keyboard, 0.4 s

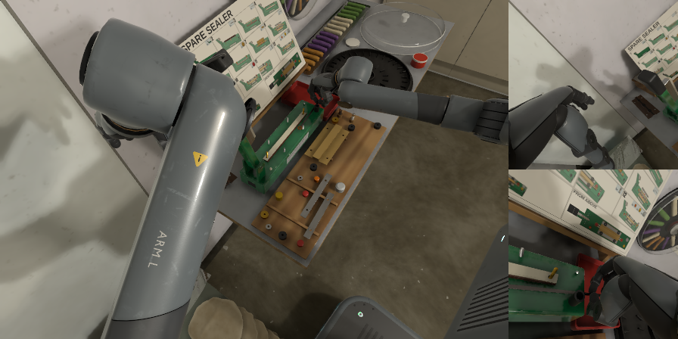R 168 748 770, -4 100 3, -49 -5 87, 0, tips 17 38 108, 24 51 110, 6 44 75, -13 40 67. L -172 349 281, 0 100 0, 74 0 -67, 96, tips 17 13 122, 29 -106 123, 6 -107 125, -18 -107 121. Base. Camera 1660, -6 83 56, 100 7 0

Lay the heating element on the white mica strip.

R> a1 r9 s1 thumb 1 1 -1 index 0 -4 -2 middle 0 0 -3 ring 0 0 -2
